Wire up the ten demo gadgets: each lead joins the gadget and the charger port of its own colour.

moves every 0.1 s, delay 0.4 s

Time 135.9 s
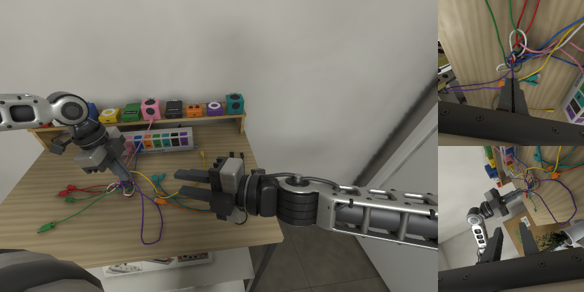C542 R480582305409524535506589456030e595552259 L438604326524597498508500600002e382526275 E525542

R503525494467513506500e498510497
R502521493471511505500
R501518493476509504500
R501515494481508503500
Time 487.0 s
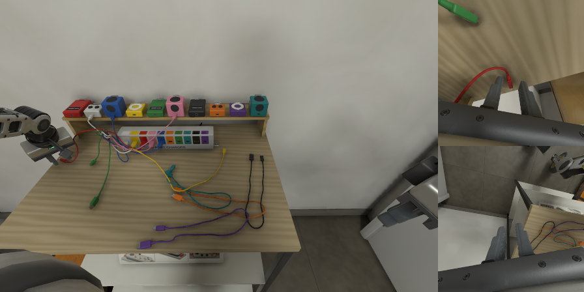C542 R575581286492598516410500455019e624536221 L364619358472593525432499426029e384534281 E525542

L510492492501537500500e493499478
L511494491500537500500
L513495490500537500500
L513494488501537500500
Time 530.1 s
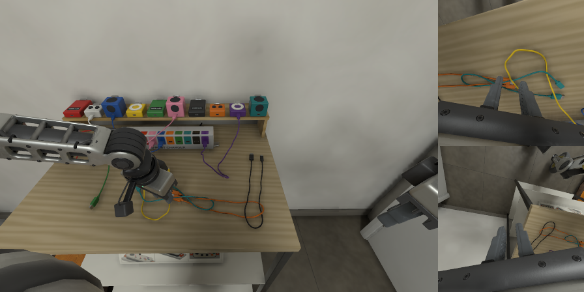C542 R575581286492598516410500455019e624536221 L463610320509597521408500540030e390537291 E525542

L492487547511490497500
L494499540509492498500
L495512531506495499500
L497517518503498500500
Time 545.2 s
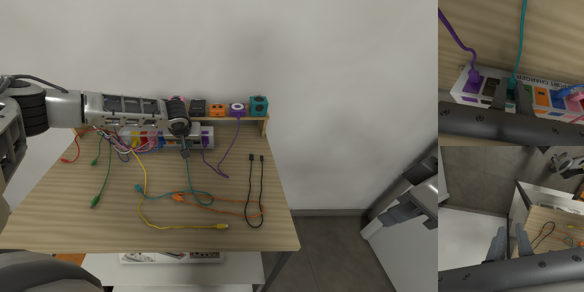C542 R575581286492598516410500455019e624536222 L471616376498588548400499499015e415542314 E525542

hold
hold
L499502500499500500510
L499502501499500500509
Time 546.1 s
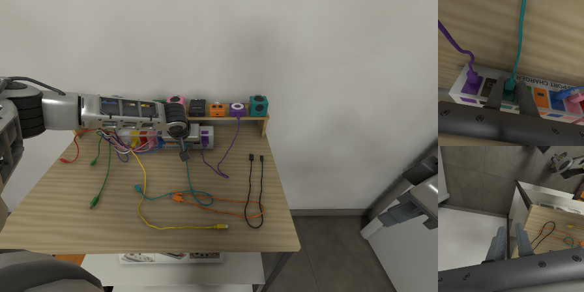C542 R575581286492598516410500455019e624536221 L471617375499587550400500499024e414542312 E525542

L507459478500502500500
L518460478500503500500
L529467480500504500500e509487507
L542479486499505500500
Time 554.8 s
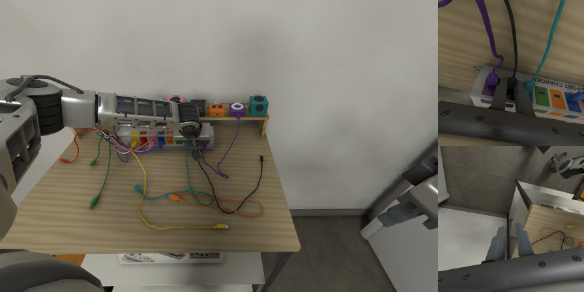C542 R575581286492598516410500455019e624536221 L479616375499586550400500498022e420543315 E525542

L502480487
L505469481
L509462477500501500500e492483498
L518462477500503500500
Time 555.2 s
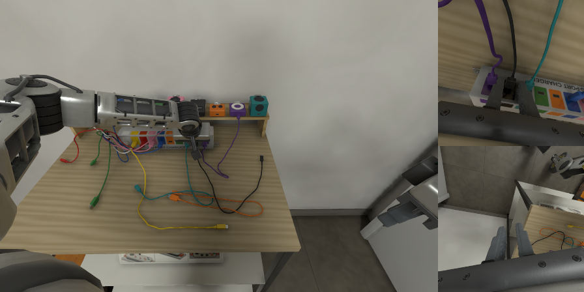C542 R575581286492598516410500455019e624536221 L479615374499587550400500498025e419542315 E525542

L529469479500504500500
L541480486499504500500
L549490492499504501500
L552494495500504500500e545498515
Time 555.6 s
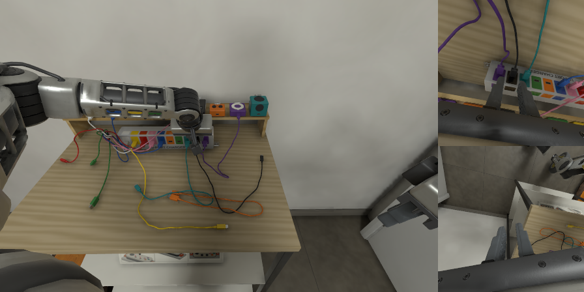C542 R575580286492598516410500455019e624536221 L483599365500586550400500500025e417536314 E525542

L552496496500504500500e546497512
L551499499500504500500e547499509
L551503502500503500500
L550508505500502499500
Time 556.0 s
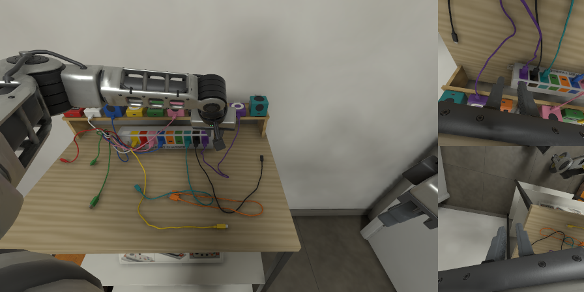C542 R575580286492598516410500455019e624536221 L503593361503587550400499506025e431535320 E525542

L548513507500502499500
L538520509
L527524509
L516522508
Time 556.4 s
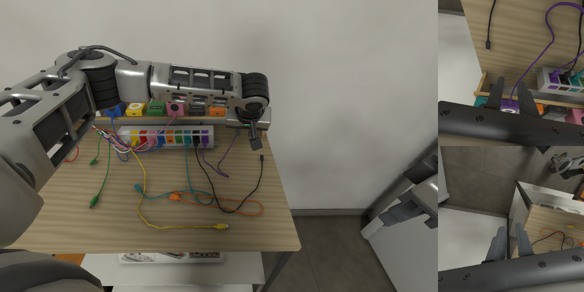C542 R575580286492598516410500455019e624536221 L525594361505587549401499511025e452535323 E525542

L508516506
L502509503
hold
hold
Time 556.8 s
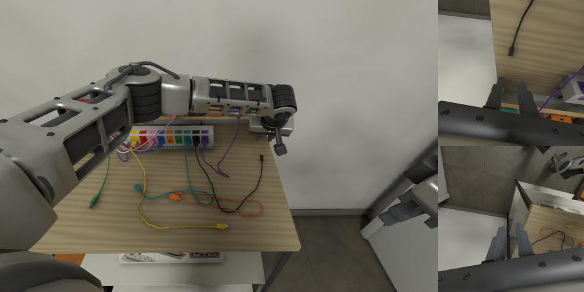C542 R575580286492598516410500455019e624536221 L538603365505587549401500512025e466541321 E525542

hold
L500508501
L499517501e503505498
L499527500
L499531500
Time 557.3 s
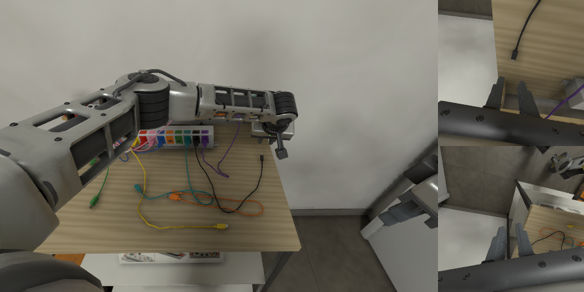C542 R575580286492598516410500455019e624536221 L538605366506587549401500512025e467543320 E525542

L500532499
L500527500
L500520500
L500513500
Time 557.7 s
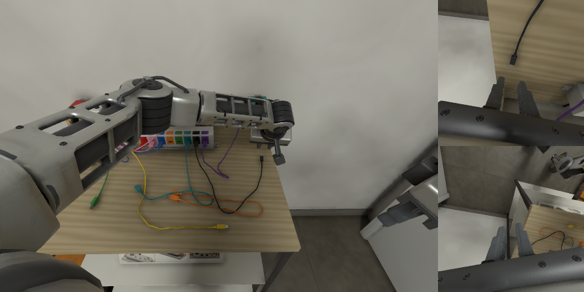C542 R575581286492598516410500455019e624536221 L538615366506587549401500512025e469548319 E525542

hold
hold
hold
L500503500500500500475
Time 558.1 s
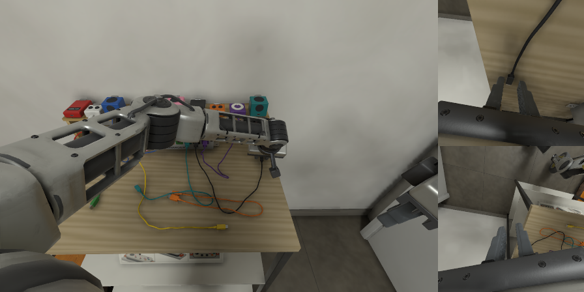C542 R575581286492598516410500455019e624536221 L538625366506587549401500512025e471553317 E525542

hold
hold
hold
L500503500
hold
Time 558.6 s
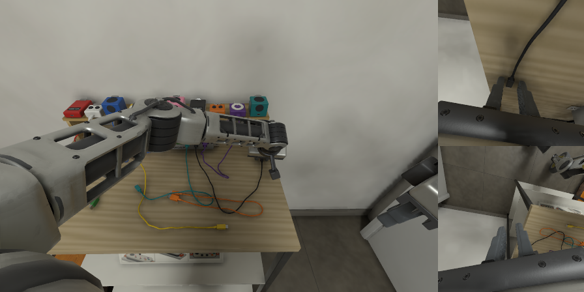C542 R575581286492598516410500455019e624536221 L538625366506586550401500512011e471554317 E525542

L500503500499500500500
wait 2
L498492497
L496479495e489486507
L493463492e484477510
L488456489500499500500e479476510
L483455487500498500500e477475509
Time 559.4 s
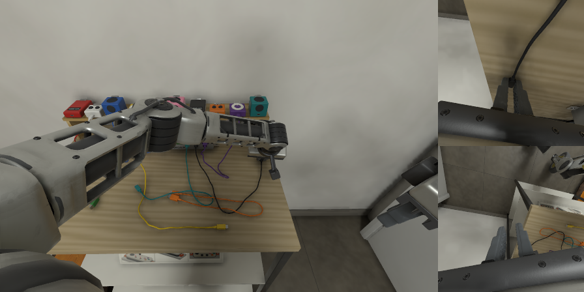C542 R575581286492598516410500455019e624536221 L538624365506587549401500512011e470553317 E525542

L478458488500498501500
L469465492500497501500
L460474496499496500500
L453484502499496500500
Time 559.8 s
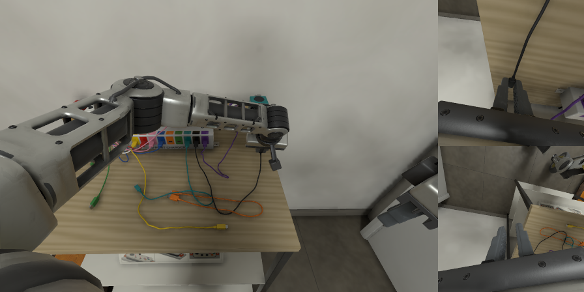C542 R575581286492598516410500455019e624536221 L533607361506587550401500511011e461543321 E525542

L450492506500496501500e455493496
L450496508500496501500e458492494
L451498510500496500500
L453500516500497500500
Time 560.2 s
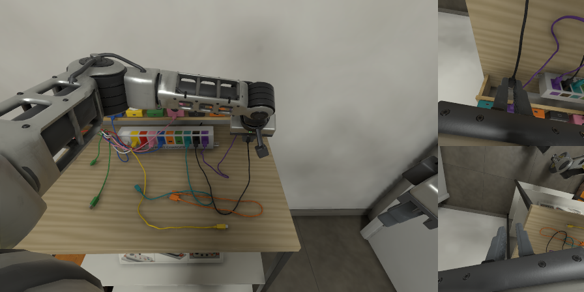C542 R575581286492598516410500455019e624536221 L517595359503587549400500506011e445536322 E525542

L456501522500498500500
L461505529500498500500
L467506535500498500500
L477506537e498500499
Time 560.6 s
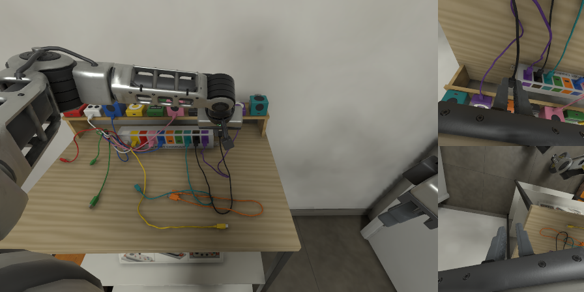C542 R575580286492598516410500455019e624536221 L496593364500587550400500501011e427534319 E525542

L486506535e505499502
L494505527
L498503517
L500500509
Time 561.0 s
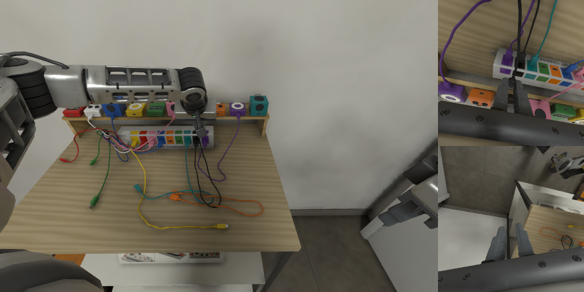C542 R575581286492598516410500455019e624536221 L482596378499587549400500498011e420536316 E525542

hold
L500500500
hold
hold
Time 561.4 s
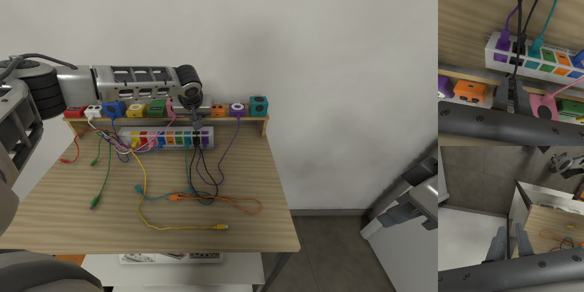C542 R575581286492598516410500455019e624536221 L480598386499587549400500499011e423536317 E525542

L499499504
L498497509
L499497509
L500499508
L500500507
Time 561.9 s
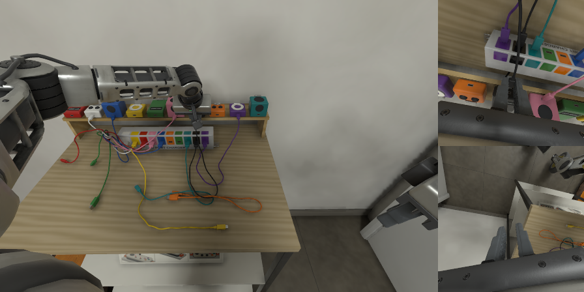C542 R575581286492598516410500455019e624536221 L479598387499587550400500498011e423536317 E525542

L500501508
L500501510
L499501512
L499501513
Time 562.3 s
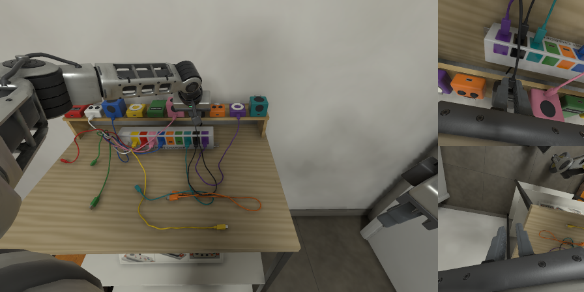C542 R575581286492598516410500455019e624536221 L479597390499587549400500499011e425536318 E525542

L499501513
hold
hold
hold
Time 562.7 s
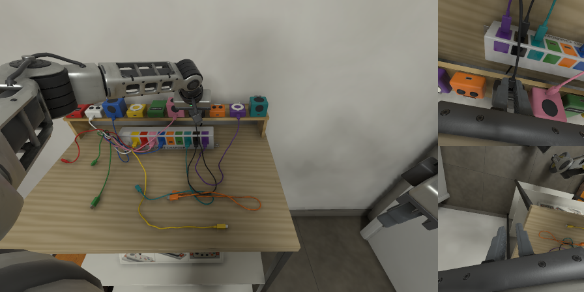C542 R575581286492598516410500455019e624536222 L479597392499588548400500499011e427537319 E525542

L499502506
L499503502
L499503500
L499503499
hold
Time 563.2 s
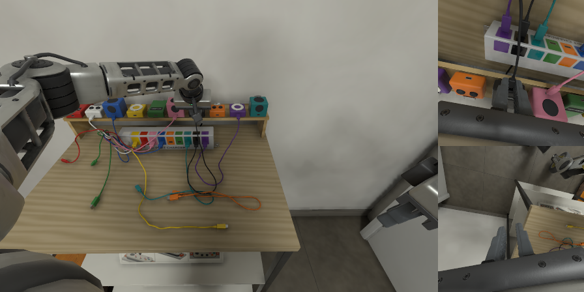C542 R575581286492598516410500455019e624536222 L479597392499588548400499499011e426537319 E525542

hold
hold
L499503500499500501513
L499503501
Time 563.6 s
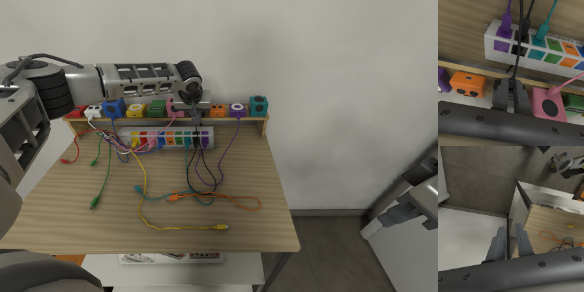C542 R575581286492598516410500455019e624536221 L479597391499587550400500499011e425537318 E525542

L499501501
L500496498
L500487491
L499480483500498500500
L498480474500489499500
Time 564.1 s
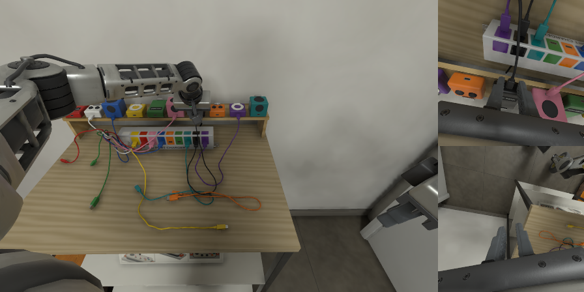C542 R575581286492598516410500455019e624536221 L479598391499587549400499499024e426537318 E525542

L497485467498479498500e495490499
L495493463497471498500e501493501
L493502459497466498500e504498502
L491509453497464498500
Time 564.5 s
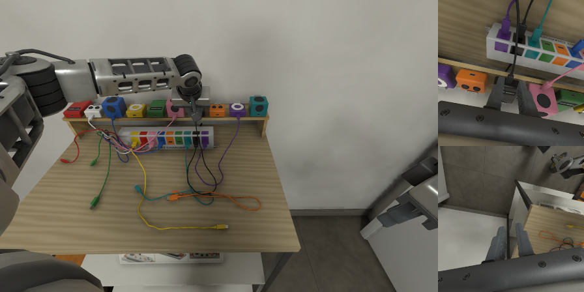C542 R575581286492598516410500455019e624536221 L479591384496587549400500492024e422534317 E525542

L489512447496465498500
L487515444496467498500
L487517444497469498500
L487520444497470498500e492509496
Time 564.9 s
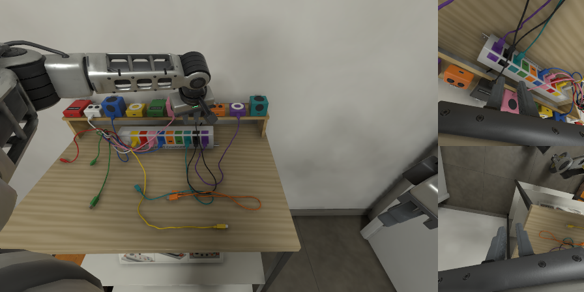C542 R575581286492598516410500455019e624536221 L476590367478589540415502448024e422532317 E525542

L488523445497470498500e493509496
L489524452497473499500
L491524461497478499500
L494520473498487499500
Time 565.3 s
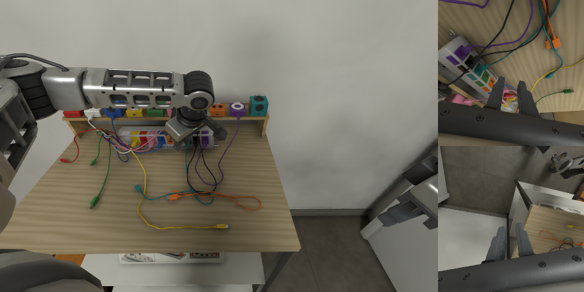C542 R575581286492598516410500455019e624536221 L471597343466591523447502415024e419537316 E525542

L496514483
L498507492500499500500
hold
hold
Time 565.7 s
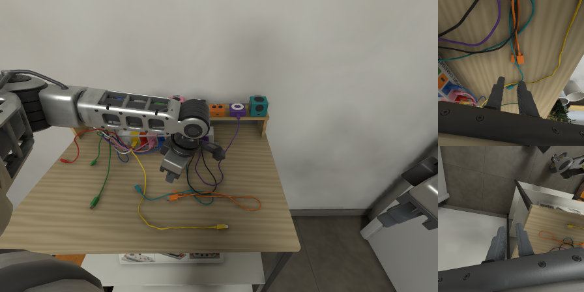C542 R575581286492598516410500455019e624536221 L467607326463593509477500403024e417542314 E525542

hold
hold
L493507495500507500505
L485513490500514500500
L481516487500516500500
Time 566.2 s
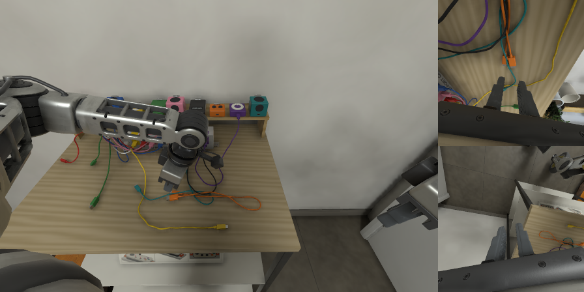C542 R575581286492598516410500455019e624536221 L466608324463592508478500403024e416543313 E525542

L481516487499516500500
L482515488499516500500
L483516489500515500500
L489522493500510500500
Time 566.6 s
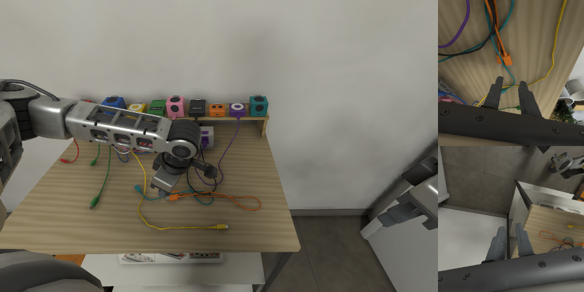C542 R575581286492598516410500455019e624536221 L461613320465592514462500407029e411544310 E525542

L496526499
L500517508
L500506514e503498503
L501500517e502494504
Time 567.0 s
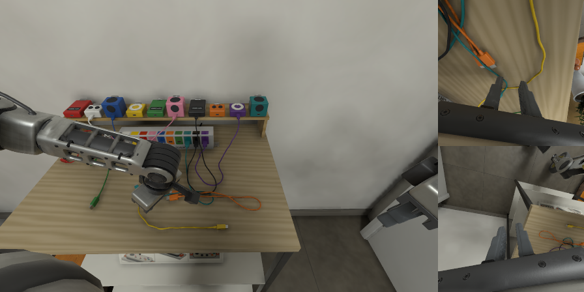C542 R575581286492598516410500455019e624536221 L455621316468593521444499417029e405545305 E525542

L502500517
L504500511
L507500504
L508500501
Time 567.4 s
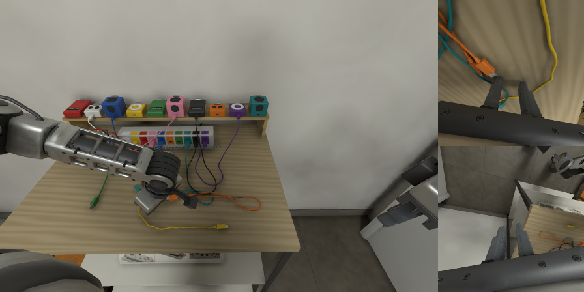C542 R575581286492598516410500455019e624536221 L455625321468593520444499417029e406545306 E525542

L508500501
L506500506
L505500511
L504500515
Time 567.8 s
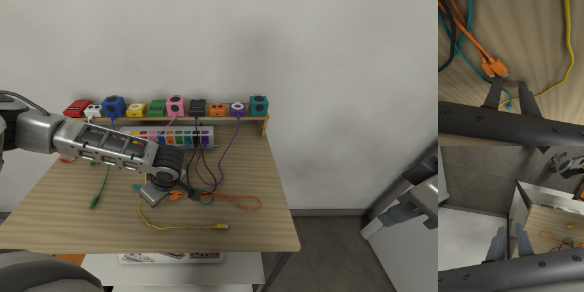C542 R575581286492598516410500455019e624536221 L457625324468593520444499417029e409545308 E525542

L503500514
L502500508
hold
hold
